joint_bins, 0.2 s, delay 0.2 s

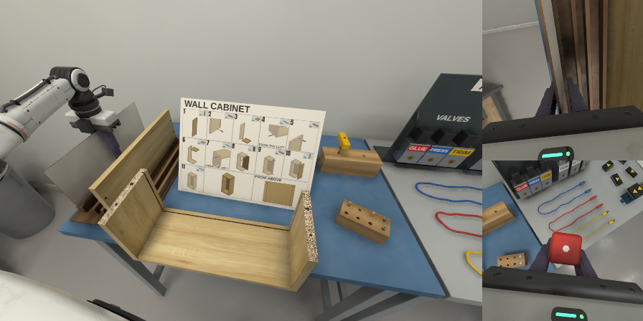R joints 109 73 -83 113 -104 100 -115, 479 -423 276, 43 -26 -86, -50 -86 0, 42. L joints 64 63 -48 53 68 -97 -5, 478 613 69, 0 2 -100, 18 -98 -2, 24. Torso joints 396. Base. Camera 149 27 503, 70 24 -68, 33 -94 0

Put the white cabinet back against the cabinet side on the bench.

128 128 128 128 128 128 128 63 129 128 128 128 128 127 128 0 128 128 128 128
